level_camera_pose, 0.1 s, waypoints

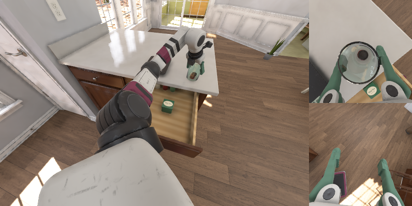R 358 146 -229, 68 73 5, 13 -5 -99, 100. L 248 348 562, 35 88 32, 68 0 -73, 80. Camera 1333, 0 77 64, 100 0 0
R589537193568573505513495401100 L562587391535588532568500427080

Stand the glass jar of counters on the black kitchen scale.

L562584391535588532568500427071
